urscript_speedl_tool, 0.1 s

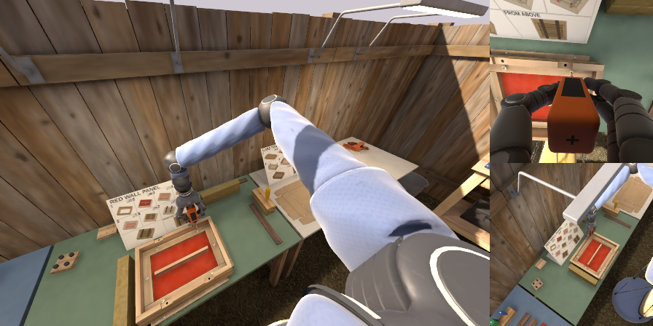R -275 746 524, 0 100 0, 87 0 48, 36, tips 0 -29 176, 15 29 177, -15 29 177. Base. Camera 930, 0 60 80, 100 0 0

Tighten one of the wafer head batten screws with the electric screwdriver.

speedl(in_tool([0.000, 0.000, 0.000, 0.00, 0.00, 0.00]), a=5)
rq_move(220)
set_thumb([0.000, 0.000, 0.000])
set_index([0.000, 0.000, 0.000])
set_middle([0.000, 0.000, 0.000])
set_base([0.000, 0.000, 0.00])
